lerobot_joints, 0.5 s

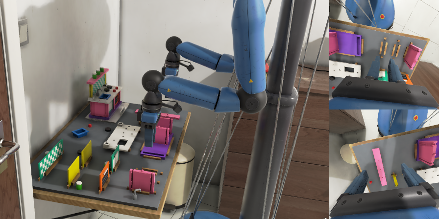R joints 10 -17 119 0 -102 -10, 327 -259 916, 0 0 -100, 0 100 0, 94. L joints 2 -20 120 1 -100 -1, 310 220 906, 0 -1 -100, -1 100 -1, 26. Torso joints 801. Base. Camera 76 1354 1536, 15 -90 -40, -98 -20 7
{"right_j1.pos": 10.0, "right_j2.pos": -16.5, "right_j3.pos": 119.0, "right_j4.pos": 0.0, "right_j5.pos": -102.5, "right_j6.pos": -10.0, "right_grip.pos": 100, "left_j1.pos": 1.9, "left_j2.pos": -19.9, "left_j3.pos": 119.7, "left_j4.pos": 0.8, "left_j5.pos": -99.9, "left_j6.pos": -1.0, "left_grip.pos": 28, "t1.pos": 801.3, "forward.pos": 0.0, "left.pos": 0.0, "turn_left.pos": 0.0}

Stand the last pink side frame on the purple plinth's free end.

{"right_j1.pos": 10.0, "right_j2.pos": -16.6, "right_j3.pos": 119.0, "right_j4.pos": 0.0, "right_j5.pos": -102.5, "right_j6.pos": -10.0, "right_grip.pos": 100, "left_j1.pos": 26.4, "left_j2.pos": -16.6, "left_j3.pos": 114.9, "left_j4.pos": 0.2, "left_j5.pos": -98.5, "left_j6.pos": -25.6, "left_grip.pos": 28, "t1.pos": 801.3, "forward.pos": 0.0, "left.pos": 0.1, "turn_left.pos": 0.0}
